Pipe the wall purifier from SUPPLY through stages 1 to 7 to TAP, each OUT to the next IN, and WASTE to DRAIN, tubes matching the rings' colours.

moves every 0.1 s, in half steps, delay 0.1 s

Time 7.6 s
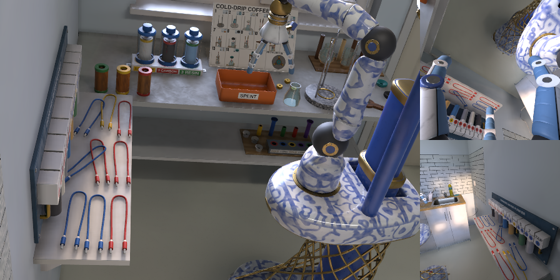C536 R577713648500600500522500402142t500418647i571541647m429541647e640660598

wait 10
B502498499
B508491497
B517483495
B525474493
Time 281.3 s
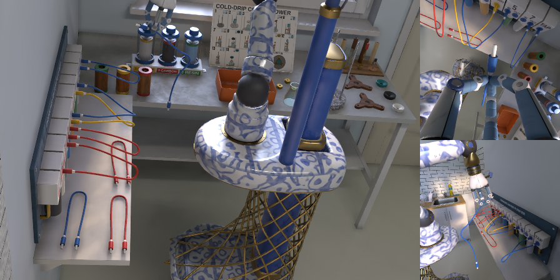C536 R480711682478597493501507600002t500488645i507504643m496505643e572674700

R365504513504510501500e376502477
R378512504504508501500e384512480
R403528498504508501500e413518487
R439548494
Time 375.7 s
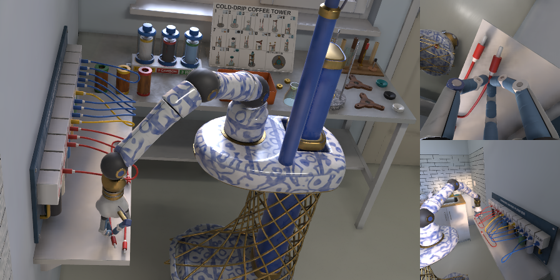C536 R471807539500600500400500493002t500488645i507505643m496506642e523700581

R502364483498516500500
R503362485498520500500t500516492
R504362489498528500500
R503362493499538502500i483490488
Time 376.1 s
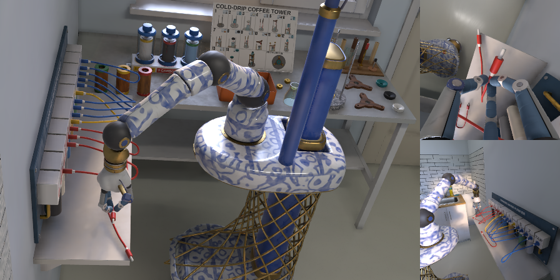C536 R471778535499600499400499506002t500488645i506505643m496506642e529688585

R501362496497548503500t500516491
R501362498495554503500i483489487
R502364500495554503500
R502364500495554503500
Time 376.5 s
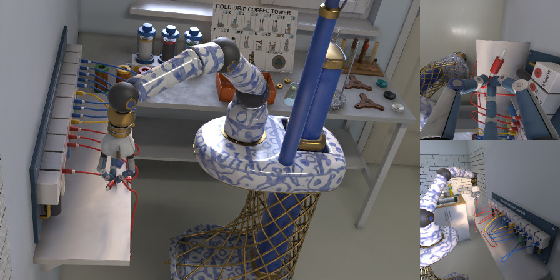C536 R471748534496600496409498541002t500488645i507505643m496506642e534680590

R501364498495554503500
R498366500495554505500
R489382515495554505500
R478406530493556504500
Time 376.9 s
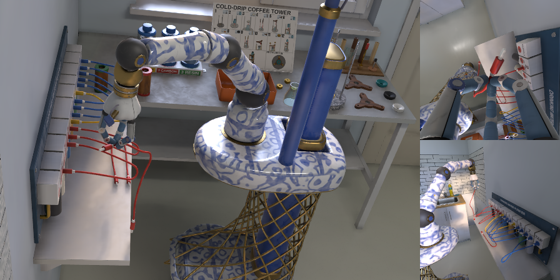C536 R471719534491599495432498573002t500488645i507505643m496506642e535678591

R462454550493554504500
R455504562495552505500
R468542547495550505500e543466517
R487566524494548508500
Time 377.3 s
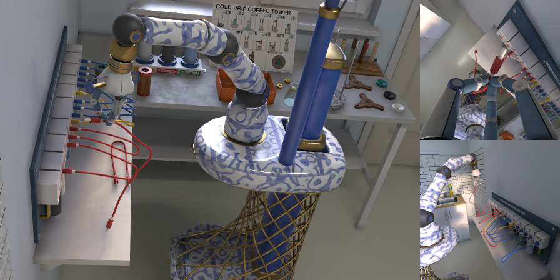C536 R463712544485599494466500594002t500488645i507505643m496506642e533676595

R496578511496546507500
R499580513495544505500
R497578521495538505500
R494576534497528505500
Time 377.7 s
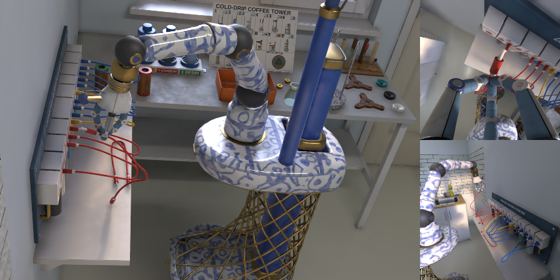C536 R462729548480598496499504600002t500488645i507505643m496506642e542671595

R489574550499516502500
R483574561499508502500
R481574568
R481572570
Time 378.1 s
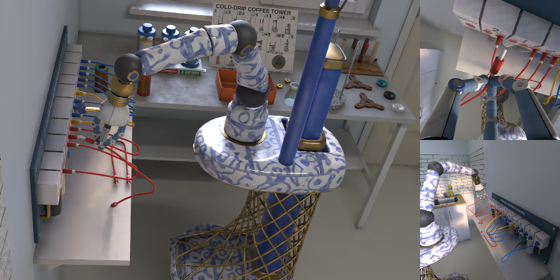C536 R459745559477597497510505599002t500488645i507505643m496506642e545669597

R482572572
R481574570
R479572558
R477568544
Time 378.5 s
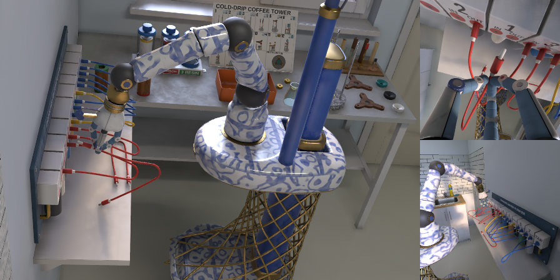C536 R455761574477597497510505599002t500488645i507505643m496506642e541668600

R481558523
R484548510
R488532501500500500500
R490522500
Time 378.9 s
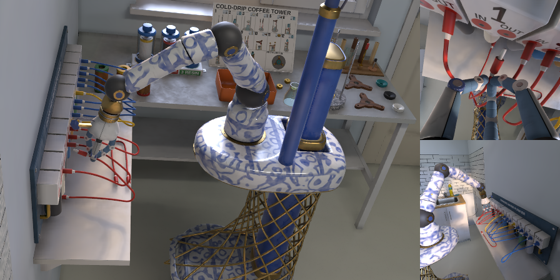C536 R451773578477597498510505599002t500488645i507505643m496506642e535672599

R496512499
hold
R500500500
hold
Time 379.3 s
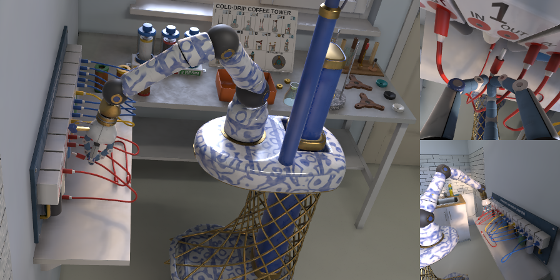C536 R450775578477597498510505599002t500488645i507505643m496506642e533674598

hold
hold
R495492497501500485500
R491484496503500470500
R485482497504500464500
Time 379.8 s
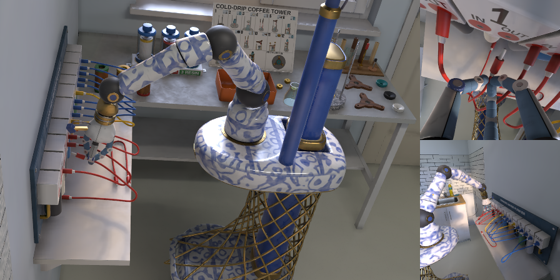C536 R450774578484599498510504599002t500488645i507505643m496506642e531675598

R485482497503500467500
R487488499501500479500
R490496500
R494500499
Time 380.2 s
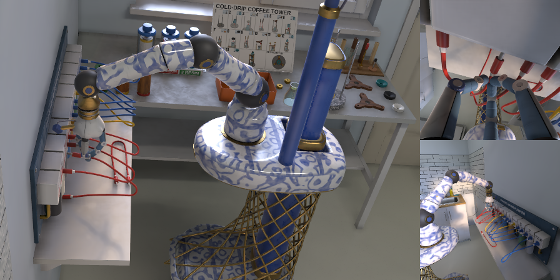C536 R447771577503600500511499599002t500488645i507505643m496506642e520683598

R494500499
R492500500
R494498499
R498496500499498506500
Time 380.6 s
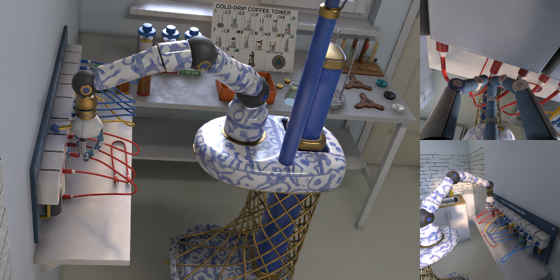C536 R446771577503600500511500599002t500488645i507505643m496506642e519684598

R500494502499496515500
R503492503498494519500
R501492504499494521500
R501492504498496519500
